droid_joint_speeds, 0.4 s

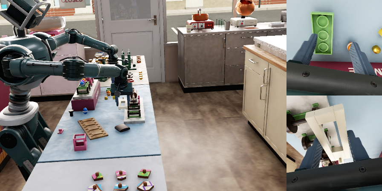R joints 91 27 -106 84 -73 58 141, 509 -43 933, -1 37 -93, -100 -1 1, 46. L joints 104 70 -121 94 -86 72 11, 441 425 923, -1 0 -100, -20 -98 0, 61. Torso joints 430. Base. Camera 591 -1632 1508, 2 95 -32, 100 -3 -5

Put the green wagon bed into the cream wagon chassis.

[-0.14, -0.36, 0.10, -0.76, 0.15, 0.15, -0.40, 0.61, 0.05, 0.10, -0.11, -0.05, 0.02, -0.06, 0.22, 0.45, -0.004, 0.000, 0.000, 0.000]
